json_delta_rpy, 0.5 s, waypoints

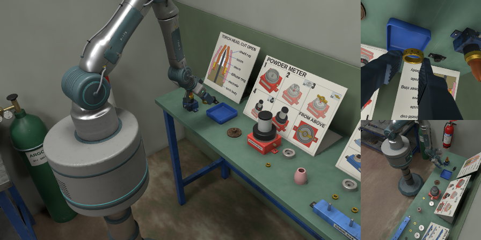R 580 30 136, 59 10 -80, -1 99 12, 32. Camera -317 -992 1006, 48 65 -59, 76 -64 -11

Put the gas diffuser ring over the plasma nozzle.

{"arm": {"position": {"x": 27.4, "y": 159.4, "z": 30.9}, "rotation": {"roll": -0.1, "pitch": -3.9, "yaw": 14.3}, "grip": 0.00}}
